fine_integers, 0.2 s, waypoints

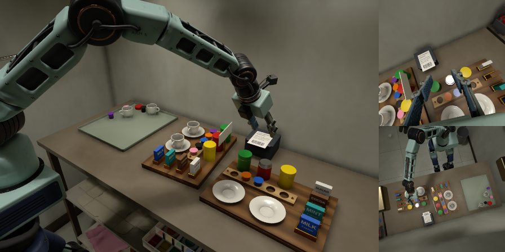R 628 -426 1005, 56 -11 -82, -19 -98 0, 58. Base. Camera -110 -660 1424, 71 52 -49, 58 -81 -1
62849,-42617,100521,29317,-2751,9239,5769,0,0,0

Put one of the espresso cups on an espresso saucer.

62869,-42519,100618,29356,-2605,9288,5672,0,3232,1
